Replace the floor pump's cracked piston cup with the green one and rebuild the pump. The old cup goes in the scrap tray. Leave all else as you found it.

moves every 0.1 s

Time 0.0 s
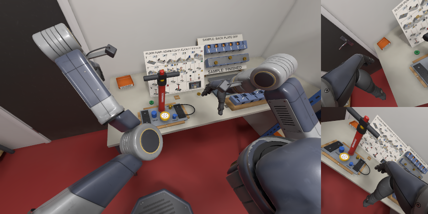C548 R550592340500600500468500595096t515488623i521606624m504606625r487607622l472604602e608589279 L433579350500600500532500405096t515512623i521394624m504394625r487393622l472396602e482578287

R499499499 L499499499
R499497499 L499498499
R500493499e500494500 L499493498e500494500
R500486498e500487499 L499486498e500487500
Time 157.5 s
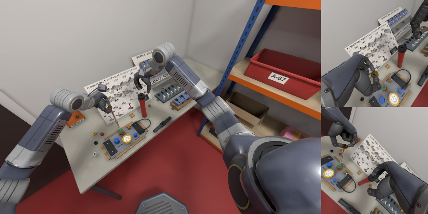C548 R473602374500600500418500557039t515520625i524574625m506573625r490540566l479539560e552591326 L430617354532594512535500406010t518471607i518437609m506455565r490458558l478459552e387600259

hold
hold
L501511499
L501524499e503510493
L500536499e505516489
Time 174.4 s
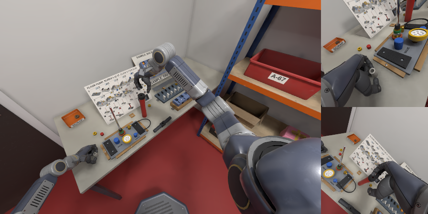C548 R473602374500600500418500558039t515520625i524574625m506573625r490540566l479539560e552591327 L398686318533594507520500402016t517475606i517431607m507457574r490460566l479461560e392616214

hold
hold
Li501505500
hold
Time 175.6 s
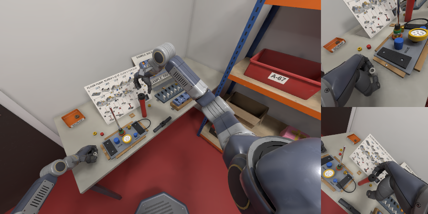C548 R473602374500600500418500558054t515512625i524581625m506581625r490540566l479539560e552591327 L398686318533594507520500402005t518468606i518440608m507457571r490460563l479461557e392616214

R496508510 L501479500m500500497r500500497
R492514519 L500465501m500500497l500500498
R487520528 L501454502m500500497r500500497l500500498e486485498
R485523532 L504448506500499500500e484483502
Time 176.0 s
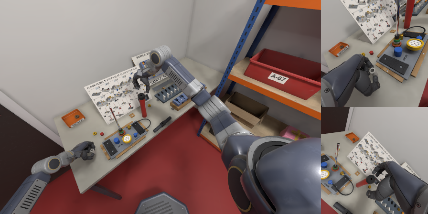C548 R469608382500600500418501557054t515512625i524581625m506581625r490540566l479539560e547591328 L398672318533594507521500402004t518468606i518440608m507457568r490460560l479460554e388612212

R485525533 L507448511500498500500m500500497r500499497l500499498e484484509
R488527527 L509449515500497499500
R492528519501501501500 L511449519500496499500
R496525510 L512450520500496500500m500499498r499499499l500499498
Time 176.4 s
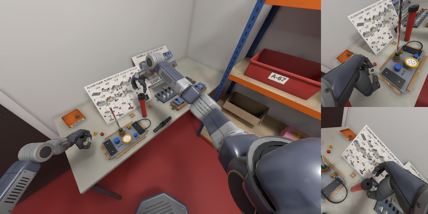C548 R463620394500600499418501558054t515512625i524581625m506581625r490540566l479539560e539589328 L402650325533594509525500403004t518468606i518440608m507457565r491459557l479459552e382606217

R499520503 L513451520500497500500e484480529
R501512500 L513451520500497500500e484476532
R502505499 L512450521500496500500i502509495m500499499r500499499e487476534
L514452522500496500500e491476536
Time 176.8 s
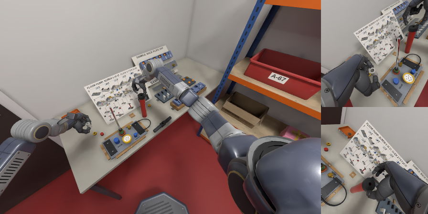C548 R463626395500600500419500558054t515512625i524581625m506581625r490540566l479539560e538592327 L406631333533594510529500404005t518468606i518440608m507455563r490458557l478459551e376597230

L517455524500496500500e494475539
L522464525500496500500e498477541
L529478527e504483542
L529490524e508490536
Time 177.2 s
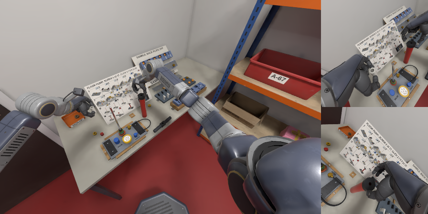C548 R463626395500600500419500558054t515512625i524581625m506581625r490540566l479539560e538592327 L416613346532594511535499406005t518468606i518440608m507455563r490458556l478459551e375587247

L523497517e508496525
L514500509501500500500e506499515
hold
L501500499
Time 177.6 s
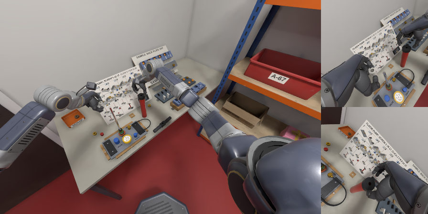C548 R463626395500600500419500558054t515512625i524581625m506581625r490540566l479539560e538592327 L423613351532594512535500406005t518468606i518440608m507455563r490458556l478459551e377586254

hold
hold
L508500502502500501500
L516501504503500501500
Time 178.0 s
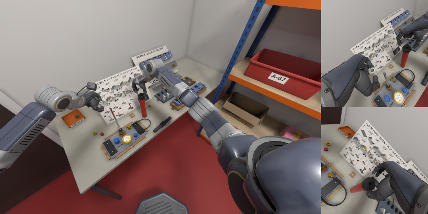C548 R463626395500600500419500558054t515512625i524581625m506581625r490540566l479539560e538592327 L424613352532594513535501406005t518468606i518440608m507455563r490458556l478459551e377586254

L518502504503500501500
L514502503502500501500
L509503501501500501500
L504504500
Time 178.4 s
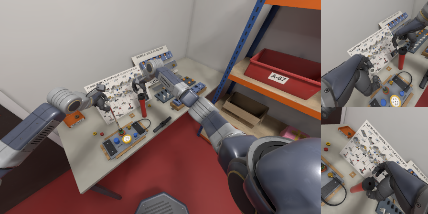C548 R463626395500600500419500558054t515512625i524581625m506581625r490540566l479539560e538592327 L429614353530594516535504406005t518468606i518440608m507455563r490458556l478459551e379588257

L501505499
L500505499
hold
L501500499
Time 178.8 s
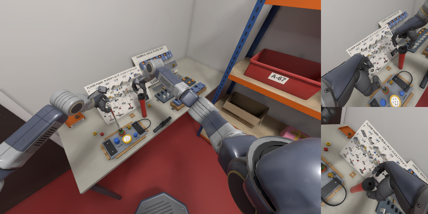C548 R463626395500600500419500558054t515512625i524581625m506581625r490540566l479539560e538592327 L430616353530594516535504406005t518468606i518440608m507455563r490458556l478459551e380589257

hold
hold
hold
L500510499e501503499
L500522499e502509496
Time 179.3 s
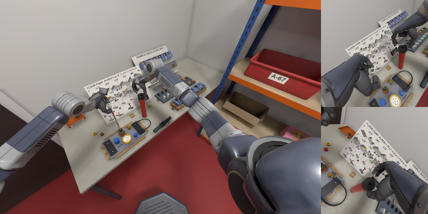C548 R463626395500600500419500558054t515512625i524581625m506581625r490540566l479539560e538592327 L430619353530594516535504406005t518468606i518440608m507455563r490458556l478459551e380589257

L500534499e505517493
L501542499e507522492
L501545499e509523492
L501546499e510522492
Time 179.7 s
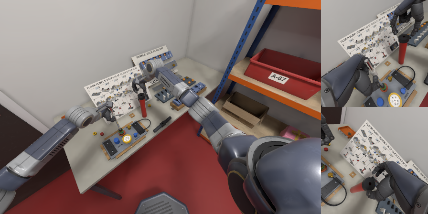C548 R463626395500600500419500558054t515512625i524581625m506581625r490540566l479539560e538592327 L430638354530594516535504406005t518468606i518440608m507455563r490458556l478459551e382598253

L501546499e511521493
L501546499e511520494
L500542499t499494497r500499500e511517495
L500537499e511514497
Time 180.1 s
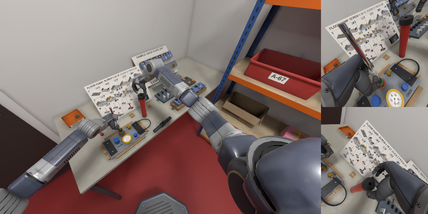C548 R463626395500600500419500558054t515512625i524581625m506581625r490540566l479539560e538592327 L430658354530594516535504406005t518468606i518440608m507455563r490457556l478459551e387607250

L501529499e509511498
L501522499e507508500
L501516499e505505500
L500511499
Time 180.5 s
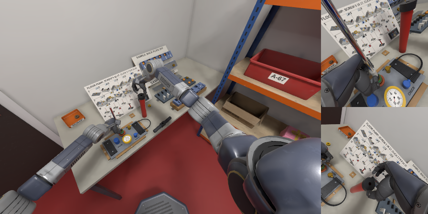C548 R463626395500600500419500558054t515512625i524581625m506581625r490540566l479539560e538592327 L430667354530594516535504406005t517468606i518440608m507455563r490457556l478459551e390611249

L500505499
L501501499
hold
L501500499
hold
R501501499 Lt500495498i501507496
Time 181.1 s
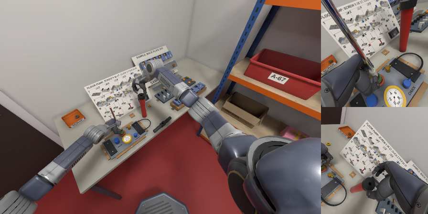C548 R463626395500600500419500558054t515512625i524581625m506581625r490540566l479539560e538592327 L430668354530594516535505406005t517467606i518440608m507455563r490457556l478459551e391611249

R501508499 Lt500498500i500503499
R502515499 L501499499t500501500i500499500
R502517498 L501498499t500503500i500498500
R501514498500499500500 L499497499t500504500i500496500
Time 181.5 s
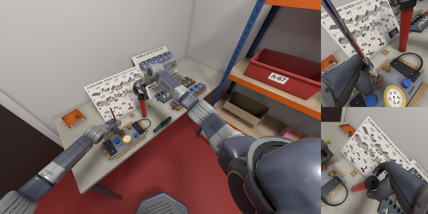C548 R463632395500600500419500558054t515512625i524581625m506581625r490540566l479539560e538594326 L430668354530594516535504406008t517469606i518438608m507455563r490457556l478459551e391611249

R501507499 L494492497t500505500i500496500
R501501499500500500500 L487486494t500508501i499491500m500501505r500502503l500500503
L475483490m500502507r500503504l500501503
L463484487t500503499m500501508r500502506l501502506e480483484
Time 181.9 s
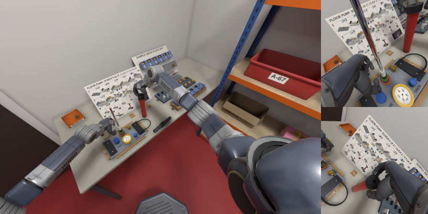C548 R463633395500600500418500558054t515512625i524581625m506581625r490540566l479539560e538595325 L421662351530594516535505407020t517477607i517430608m507456568r490459559l478459553e387609245

L455493491500497500500i499498499m500500506l500501503e482483487
L450503497499494499500t500500499m500500505r500500503
L450510502498493499500r500500502l500500502
R501500499 L450513505498492499500r500500502
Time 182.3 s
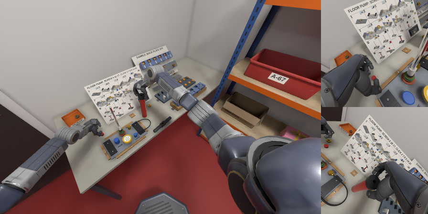C548 R463633395500600500418500558054t515512625i524581625m506581625r490540566l479539560e538595326 L400664350530594517543502410020t517477606i517429607m507457574r490460563l478460557e381603241

L451515505499492499500r500500502e498494508
L452516504499492500500r500500502l500500502e499494511
L462522504499493500500
L475528504499495500500
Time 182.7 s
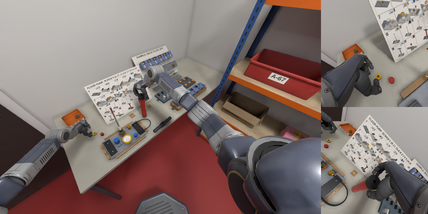C548 R463633395500600500418500558054t515512625i524581625m506581625r490540566l479539560e538595325 L381673352529594518553500415020t517478606i517429607m507457574r490460566l478460559e381601244

L489527503l501501501
L499520502
L502510500
L502502499
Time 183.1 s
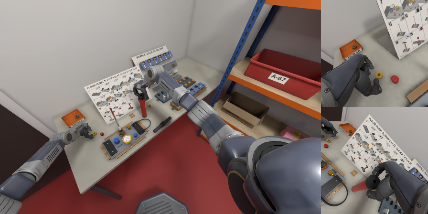C548 R463634395500600500418500558054t515512625i524581625m506581625r490540566l479539560e538595325 L379681353529594518554500416020t517478606i517429607m507457574r490460566l479461560e385605248

hold
hold
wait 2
L502498500
hold
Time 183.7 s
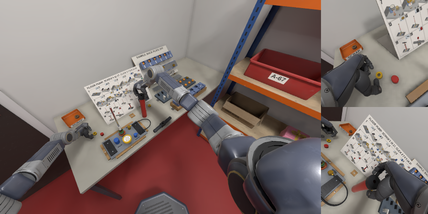C548 R463634395500600500418500558054t515512625i524581625m506581625r490540566l479539560e538595325 L379681353529594518554500416020t517478606i517429607m507457574r490460566l479461560e385605248

hold
hold
Rt500507500i500495500m500495500
hold
Ri500495500m500495500
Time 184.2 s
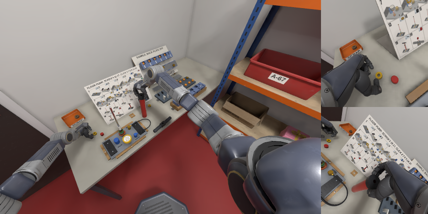C548 R463634395500600500418500558045t515518625i524577625m506577625r490540566l479539560e538595325 L379681354529594518554500416020t517478606i517429607m507457574r490460566l479461560e385605248

Rt500505500i500495500m500495500
Rt500499500i500495500m500498500
Ri500495500m500501500
Rt501513497i499496499m500495498r500500499l500500499
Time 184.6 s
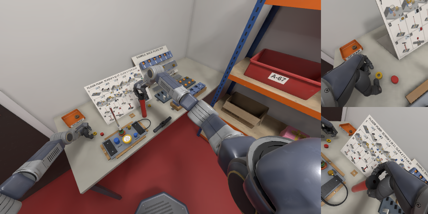C548 R463633395500600500418500558044t515516625i524573625m506576625r490540566l479539560e538595325 L379681354529594518554500416020t517478606i517429607m507457574r490460566l479461560e385605248

Rt502529493i499491498m500488497r500500497l501500497
Rt504538487i498485496m500483494
Rt503535489i498483496r500500497
R501493499i498482495m499482494r500500497l501501497
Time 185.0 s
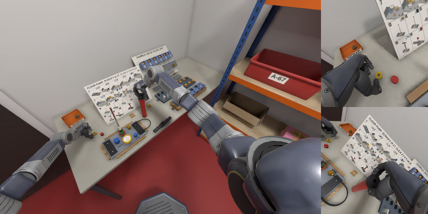C548 R463633395500600500418500558039t515521624i524574625m506575625r490540563l479539557e538595325 L379681354529594518554500416020t517478606i517429607m507457574r490460566l479461560e385605248

R501482499
R500467498r500500497
R499456497t504535488i498483496r500500497l500500498e499479509
R497450495500499500500e498474510
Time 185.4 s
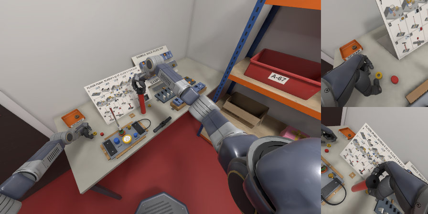C548 R463619394500600500418500558038t515521624i525573625m505574625r490540559l479540554e538590328 L379681353529594518554500416020t517478606i517429607m507457574r490460566l479461560e385605248

R495449491500497500500r500501497l500500498
R491451487500495500500
R488453484500494500500t503535487i497480495m501482494l500501499
R487454482500493500500
